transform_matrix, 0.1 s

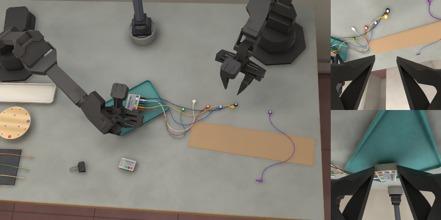R 325 -44 30, -58 21 -79, -28 -96 -5, 39. L 333 293 164, 42 -27 -87, 56 83 1, 40. Camera 1062 192 1541, -44 -7 -90, 2 100 -9
right matrix: 0.769 -0.277 -0.576 0.325 -0.188 -0.959 0.211 -0.044 -0.611 -0.055 -0.790 0.030; gripper: 0.039
left matrix: -0.713 0.562 0.419 0.333 0.492 0.827 -0.272 0.293 -0.499 0.012 -0.867 0.164; gripper: 0.040

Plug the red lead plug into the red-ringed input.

right matrix: 0.770 -0.278 -0.574 0.325 -0.188 -0.959 0.211 -0.044 -0.609 -0.055 -0.791 0.027; gripper: 0.035
left matrix: -0.713 0.562 0.419 0.333 0.493 0.827 -0.272 0.293 -0.499 0.013 -0.866 0.164
